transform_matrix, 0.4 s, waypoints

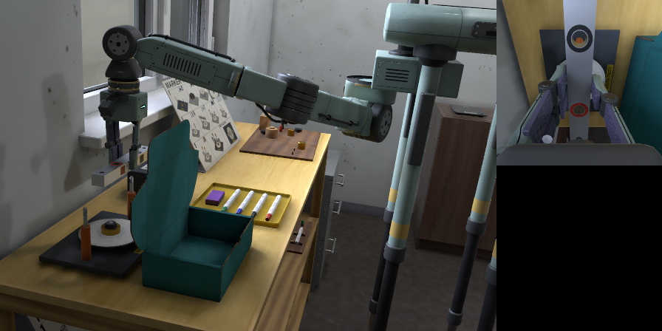R 717 417 170, -1 0 -100, -100 0 1, 28. Base. Camera 229 1355 521, 21 -92 -32, -97 -25 7
matrix: -0.001 -1.000 -0.006 0.717 -1.000 0.001 0.005 0.417 -0.005 0.006 -1.000 0.170; gripper: 0.028
base: 0.000 0.000 0.000

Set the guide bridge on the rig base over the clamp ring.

matrix: 0.009 -1.000 -0.004 0.717 -1.000 -0.009 0.003 0.418 -0.003 0.004 -1.000 0.171; gripper: 0.015
base: -0.001 0.056 -0.001
